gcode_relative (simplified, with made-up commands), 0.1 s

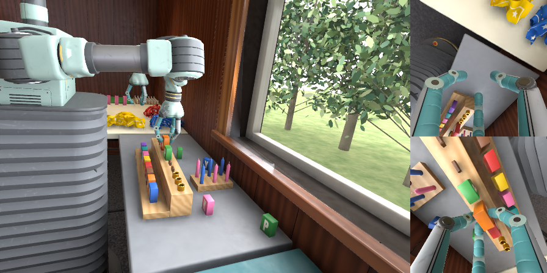R 438 -31 139, -3 0 -100, -46 89 2, 20, tips 0 -13 147, 25 14 149, -11 8 146. L 365 398 203, 0 0 -100, 54 84 0, 49, tips 0 33 146, 28 -17 147, -28 -17 147. Base. Camera 230 -884 427, 37 88 -29, 93 -36 11

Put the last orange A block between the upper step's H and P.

T1 G91 G1 X0.7 Y-0.4 Z-3.7 A0.2 B-0.8 C-0.5 S5.7
T2 G91 G1 X0.0 Y0.0 Z0.0 A0.0 B0.0 C0.0 S50.0
